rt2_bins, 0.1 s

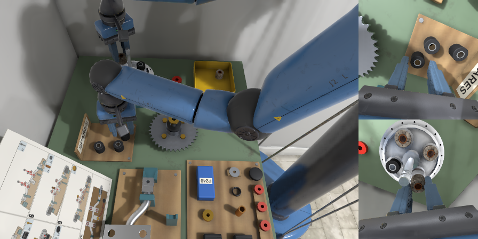R 624 4 149, 0 0 -100, 57 82 0, 27. L 536 198 50, 0 0 -100, 87 49 0, 38. Base. Camera 273 512 676, 16 -54 -83, -94 -33 4

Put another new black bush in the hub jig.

0 128 128 128 128 128 128 209 127 128 128 128 128 128 151 128 128 128
